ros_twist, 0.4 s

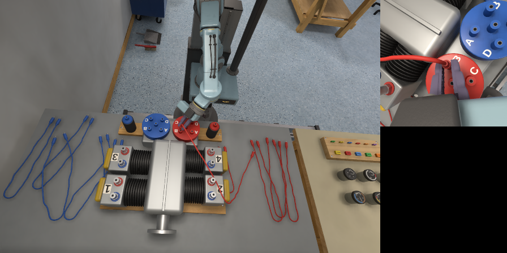R 536 -148 186, 52 -48 -70, -70 -71 -3, 12. Base. Camera 901 -174 883, -47 7 -88, -4 99 10

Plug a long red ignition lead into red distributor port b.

twist: {linear: {x: 0.001, y: -0.001, z: -0.036}, angular: {x: 0.00, y: 0.00, z: 0.00}}
gripper: {position: 0.000}
cmd_vel: {linear: {x: 0.000, y: 0.000}, angular: {z: 0.000}}
